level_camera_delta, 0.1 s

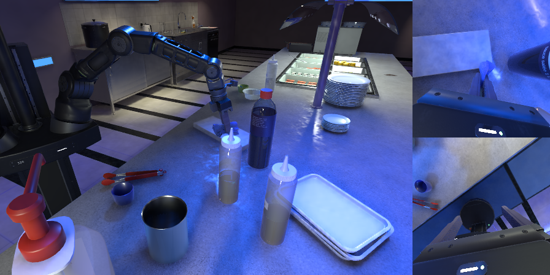R -603 300 522, 0 100 0, -75 0 -66, 110. L 87 468 926, 24 97 7, 33 -2 -94, 8. Camera 577, 0 49 87, 100 0 0

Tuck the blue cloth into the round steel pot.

R500500500500500500500 L477489451500515498496
